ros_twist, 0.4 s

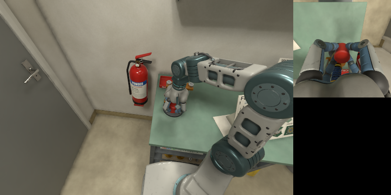R 436 86 979, 0 -1 -100, 72 70 -1, 35, tips 0 -27 156, 27 0 157, 0 27 157, -27 0 157. Base. Camera 15 173 1559, 62 8 -78, 13 -99 0

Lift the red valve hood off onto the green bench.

twist: {linear: {x: -0.081, y: 0.051, z: -0.203}, angular: {x: 0.00, y: 0.00, z: 0.00}}
gripper: {position: 0.020}
thumb: {thumb_x: 0.000, thumb_y: 0.000, thumb_z: 0.000}
index: {index_x: 0.000, index_y: 0.000, index_z: 0.000}
middle: {middle_x: 0.000, middle_y: 0.000, middle_z: 0.000}
ring: {ring_x: 0.000, ring_y: 0.000, ring_z: 0.000}
cmd_vel: {linear: {x: 0.000, y: 0.000}, angular: {z: 0.000}}
